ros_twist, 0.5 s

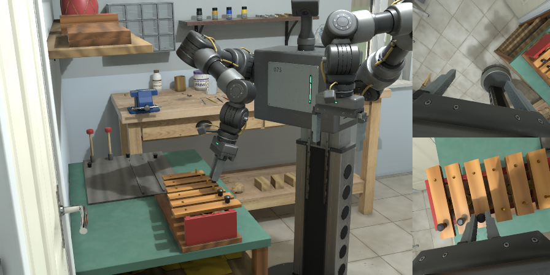R 511 -37 165, 30 -16 -94, -48 -88 0, 19. L 499 389 364, 0 0 -100, 0 -100 0, 110. Base. Camera 1559 967 740, -68 -67 -29, -70 72 -3

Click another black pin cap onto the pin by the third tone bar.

right_twist: {linear: {x: 0.002, y: -0.003, z: -0.022}, angular: {x: 0.00, y: 0.00, z: 0.00}}
right_gripper: {position: 0.000}
left_twist: {linear: {x: 0.000, y: 0.000, z: 0.000}, angular: {x: 0.00, y: 0.00, z: 0.00}}
left_gripper: {position: 0.110}
cmd_vel: {linear: {x: 0.000, y: 0.000}, angular: {z: 0.000}}
